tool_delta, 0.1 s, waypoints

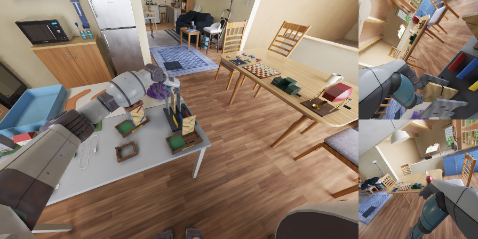R 570 124 255, -37 61 70, 90 5 43, 119, tips 21 -14 152, 30 130 154, 6 130 155. L -50 522 738, -11 90 42, -94 4 -33, 17, tips 21 -40 153, 30 -77 155, 6 -77 154. Base. Head -4 48. Camera 731, 0 75 67, 100 0 0

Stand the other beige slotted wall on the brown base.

R501500500500500501500 L511501521501501500501t499500500i500499500m500499500 B500500500 E496500
